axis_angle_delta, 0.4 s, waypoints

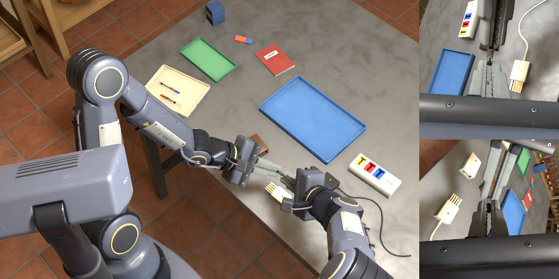R 469 83 974, 12 83 -54, 43 44 79, 5. L 468 126 954, 68 -46 -57, -73 -30 -62, 7. Camera -40 -347 2158, 31 45 -84, 79 -62 -4

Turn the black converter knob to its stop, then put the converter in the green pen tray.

right position: 0.0 0.0 0.0; rotation: -0.12 -0.84 0.54 50.8; gripper: 0.6
left position: 0.0 0.0 0.0; gripper: 0.0
